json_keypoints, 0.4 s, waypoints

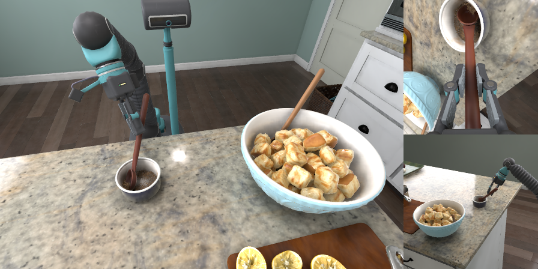R 582 9 1042, 43 24 -87, -76 -42 -49, 16. Camera 1031 68 1401, -72 18 -67, 22 97 2
{"arm": {"points": [530.5, -19.8, 1146.3, 596.2, 16.2, 1050.7, 568.7, 0.9, 1033.0]}}

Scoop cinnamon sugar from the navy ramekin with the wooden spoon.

{"arm": {"points": [542.3, 1.5, 1154.2, 600.5, 43.3, 1057.4, 585.1, 35.8, 1047.0]}}
